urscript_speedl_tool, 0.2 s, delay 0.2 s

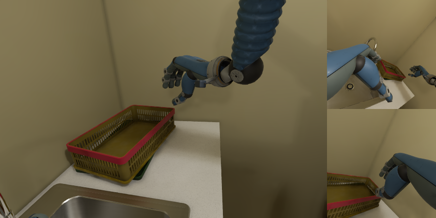R 18 194 695, -43 74 51, -30 -65 69, 57, tips 27 33 198, 37 116 199, 7 117 200, -22 118 194. L -80 202 93, 32 31 89, 91 17 -38, 154, tips 26 17 196, 37 -167 198, 7 -168 200, -22 -169 194. Camera 468, -3 36 93, 100 9 0

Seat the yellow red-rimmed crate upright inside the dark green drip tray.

speedl(in_tool([0.075, -0.023, 0.078, 0.18, -0.14, -0.65]), a=5) # right
rq_move(159) # right
set_thumb([0.000, 0.000, 0.000]) # right
set_index([0.000, 0.000, 0.000]) # right
set_middle([0.000, 0.000, 0.000]) # right
set_ring([0.000, 0.000, 0.000]) # right
speedl(in_tool([0.000, 0.000, 0.000, 0.00, 0.00, 0.00]), a=5) # left
rq_move(0) # left
set_thumb([0.000, 0.000, 0.000]) # left
set_index([0.000, 0.000, 0.000]) # left
set_middle([0.000, 0.000, 0.000]) # left
set_ring([0.000, 0.000, 0.000]) # left
